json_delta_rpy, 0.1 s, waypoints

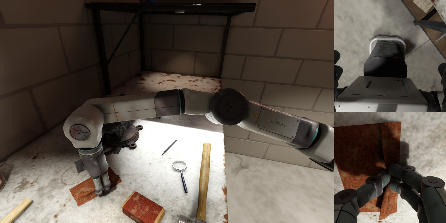R 723 -582 18, 1 0 -100, -22 97 0, 0, tips 0 -9 147, 12 5 147, -12 4 147. L 415 -21 372, 0 0 -100, 0 -100 0, 126, tips 0 75 145, 12 -74 147, -12 -74 147. Camera 725 -179 486, -45 -75 -48, -86 50 3

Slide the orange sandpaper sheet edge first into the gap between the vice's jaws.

{"right": {"position": {"x": -0.2, "y": -0.1, "z": 0.2}, "rotation": {"roll": 0.1, "pitch": 0.3, "yaw": 0.0}, "thumb": {"thumb_x": 0.0, "thumb_y": 12.9, "thumb_z": -5.9}, "index": {"index_x": 0.0, "index_y": -6.9, "index_z": -3.2}, "middle": {"middle_x": 0.0, "middle_y": -8.3, "middle_z": -3.9}}, "left": {"position": {"x": 0.2, "y": -0.3, "z": 0.0}, "rotation": {"roll": -0.1, "pitch": 0.0, "yaw": 0.0}}}
